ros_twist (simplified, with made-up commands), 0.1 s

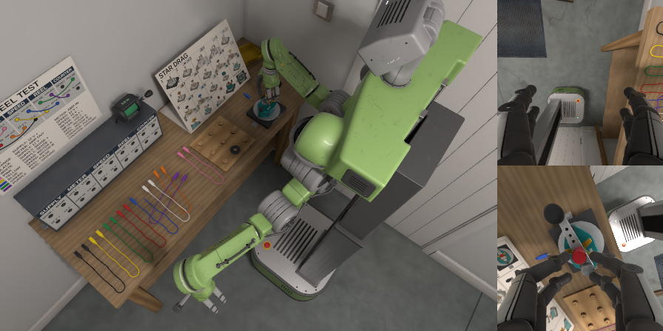R 470 -202 127, 0 0 -100, -91 42 0, 28, tips 19 -22 147, 18 22 146, -18 22 147, -18 -21 147. L 151 566 190, 1 -1 -100, 100 0 1, 126, tips 18 74 147, 18 -74 147, -18 -74 147, -18 74 147. Base. Camera -26 639 1309, 26 -39 -88, -79 -62 4

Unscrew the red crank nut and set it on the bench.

right_twist: {linear: {x: 0.026, y: -0.031, z: 0.001}, angular: {x: 0.00, y: -0.03, z: -2.22}}
right_gripper: {position: 0.027}
right_thumb: {thumb_x: 0.000, thumb_y: 0.011, thumb_z: 0.001}
right_index: {index_x: 0.000, index_y: 0.000, index_z: 0.000}
right_middle: {middle_x: 0.000, middle_y: -0.009, middle_z: -0.001}
right_ring: {ring_x: 0.000, ring_y: 0.000, ring_z: 0.000}
left_twist: {linear: {x: 0.000, y: 0.000, z: 0.000}, angular: {x: 0.00, y: 0.00, z: 0.00}}
left_gripper: {position: 0.126}
left_thumb: {thumb_x: 0.000, thumb_y: 0.000, thumb_z: 0.000}
left_index: {index_x: 0.000, index_y: 0.000, index_z: 0.000}
left_middle: {middle_x: 0.000, middle_y: 0.000, middle_z: 0.000}
left_ring: {ring_x: 0.000, ring_y: 0.000, ring_z: 0.000}
cmd_vel: {linear: {x: 0.000, y: 0.000}, angular: {z: 0.00}}
